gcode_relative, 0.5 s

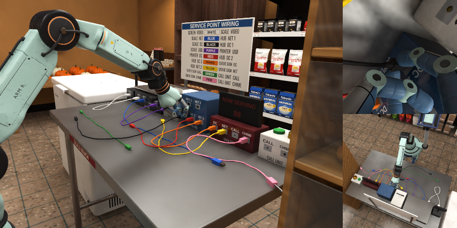R 676 64 847, 60 0 -80, 80 0 60, 18, tips 0 27 100, 12 -3 141, -11 -4 140. Base. Camera 31 -738 1153, 57 77 -28, 81 -59 1

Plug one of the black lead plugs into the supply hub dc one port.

G91 G1 X4.0 Y-0.1 Z0.0 A-0.3 B-0.2 C-1.1 S3.8
